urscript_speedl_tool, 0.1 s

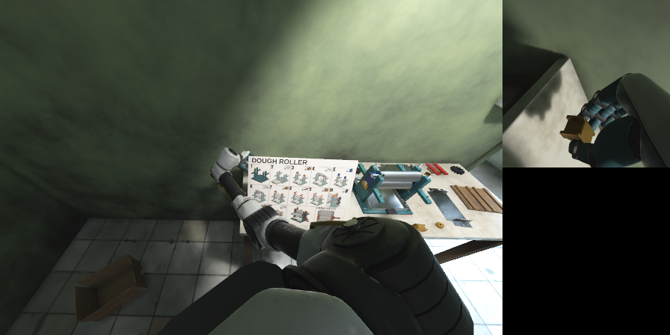R -10 647 593, 54 84 2, -10 4 99, 18, tips 16 31 125, 21 64 127, 3 65 127, -12 77 122, -27 79 109. Base. Head -34 47. Camera 720, 0 73 68, 100 0 0

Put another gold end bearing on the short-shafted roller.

speedl(in_tool([-0.065, -0.016, -0.214, -0.23, 0.08, -0.67]), a=5)
rq_move(246)
set_thumb([0.000, 0.000, 0.000])
set_index([0.000, 0.000, 0.000])
set_middle([0.000, 0.000, 0.000])
set_ring([0.000, 0.000, 0.000])
set_little([0.000, 0.000, 0.000])
set_base([0.000, 0.000, 0.00])
set_head([0.00, 0.00])
